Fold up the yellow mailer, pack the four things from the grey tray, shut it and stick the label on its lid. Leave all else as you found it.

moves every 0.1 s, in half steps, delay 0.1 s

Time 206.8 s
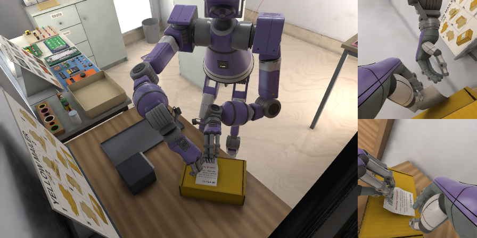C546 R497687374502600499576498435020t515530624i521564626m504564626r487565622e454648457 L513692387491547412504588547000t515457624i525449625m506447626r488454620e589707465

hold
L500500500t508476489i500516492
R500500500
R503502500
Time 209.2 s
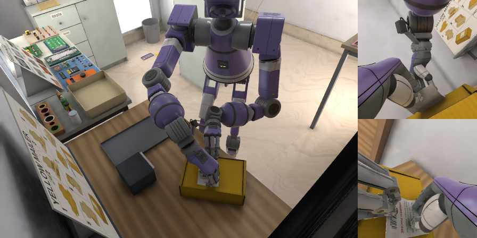C546 R510699369502600498576497435018t513531624i521564626m504564626r487565622e465653453 L513693386491547412505588547000t515458623i519449625m503448625r488454620e589707465

Lt500501500i500499500m499499500r500499500
Rt505493501 Lt500502500i500499500m499499499r500498500
Lt500501499i500498499m499498499r500497500
Rt505493501 Lt500501500i500497500m499497500r500496500
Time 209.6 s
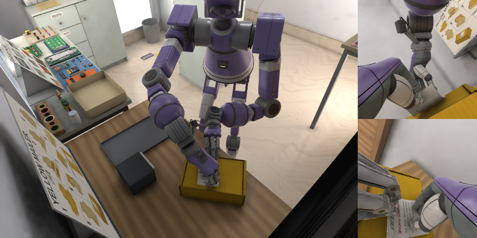C546 R510699369502600498576497435018t514531624i521564626m504564626r487565622e465653453 L513693386491547412504588547000t514461624i519447625m502447625r488453620e589707464

Lt501508500i500491500m500493500r499487501
Rt505493502 Lt501515500i501486501m501488501r499482502
Lt501515499
Lt502512499m502493500
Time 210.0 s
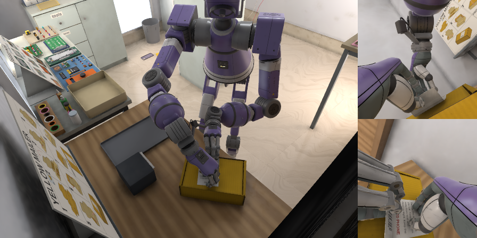C546 R510699369502600498576497435019t515530624i521564626m504564626r487565622e465653453 L513693386491547412504588546016t514470624i519439625m502439625r488441620e589707464

Rt504493501 Lt502507499i501498500r500496500
Li501499500
Rt503494501 L500500503t502500500
L501500508t502498500
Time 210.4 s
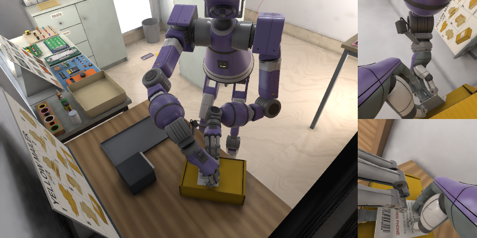C546 R510699369502600498576497435021t516528625i521564626m504564626r487565622e465653453 L513693386491547412504588546035t514483623i521432625m503432625r487432621e589707464

L501498514t502495501
Rt501497501 L503498515t501494501
Rt499499500 L503498513t501494500
Rt497500500 L501496514t500494500e506498502
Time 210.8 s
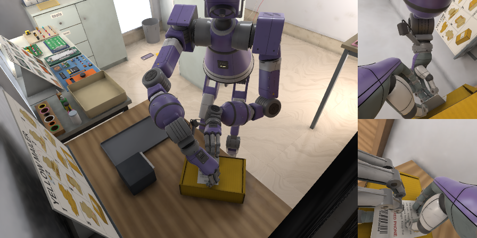C546 R510699370502600498576498435024t520525625i521564626m504564626r487565622e465653453 L513693388491547412504588546034t516481625i521432625m504432625r487432621e589707466

Rt496501500 L503494521t500494499
Rt495503500 L506494528t499493499
Rt494504500 L506494534
Rt493504499 L508488538t498495499
